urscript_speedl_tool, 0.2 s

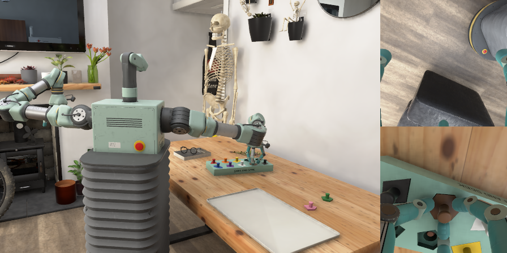R 377 551 1663, 0 100 0, -100 0 -10, 30, tips 0 -23 146, 19 11 146, -21 12 146. L -689 322 1585, 0 100 0, 100 0 -8, 142, tips 0 82 147, 71 -41 147, -71 -41 147. Base. Camera 609, 0 21 98, 100 -2 0

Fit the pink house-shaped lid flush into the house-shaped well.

speedl(in_tool([0.022, -0.006, -0.089, 0.00, 0.00, 0.00]), a=5) # right
rq_move(198) # right
set_thumb([0.000, 0.002, 0.005]) # right
set_index([0.000, 0.000, 0.000]) # right
set_middle([0.005, -0.002, 0.000]) # right
speedl(in_tool([0.000, 0.000, 0.000, 0.00, 0.00, 0.00]), a=5) # left
rq_move(0) # left
set_thumb([0.000, 0.000, 0.000]) # left
set_index([0.000, 0.000, 0.000]) # left
set_middle([0.000, 0.000, 0.000]) # left
set_base([0.000, 0.000, 0.00])
